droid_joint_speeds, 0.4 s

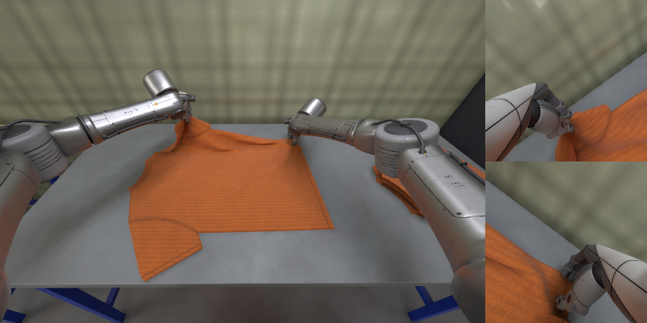R joints 78 34 -92 51 70 -39 49, 894 -233 817, 0 0 -100, 100 0 0, 35, tips 14 25 134, 25 76 135, 6 76 135, -11 76 131. L joints 72 47 -68 79 47 -57 57, 860 228 949, 14 0 -99, -99 0 -14, 0, tips 17 -43 135, 26 -57 136, 4 -55 136, -11 -52 132. Torso joints 659. Base. Head 0 42. Camera 141 0 1364, 74 0 -67, 0 -100 0

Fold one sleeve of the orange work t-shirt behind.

[0.00, -0.02, 0.01, -0.05, 0.03, 0.00, -0.04, 0.59, -0.002, -0.011, 0.003, 0.000, 0.007, 0.000, 0.000, 0.013, 0.000, 0.000, 0.010, 0.000, 0.00, 0.00, 0.00, 0.00, 0.00, 0.00, 0.00, 0.99, 0.000, 0.000, 0.000, 0.000, 0.000, 0.000, 0.000, 0.000, 0.000, 0.000, 0.000, 0.000, 0.000, 0.000, 0.000, 0.000, 0.00, 0.00]
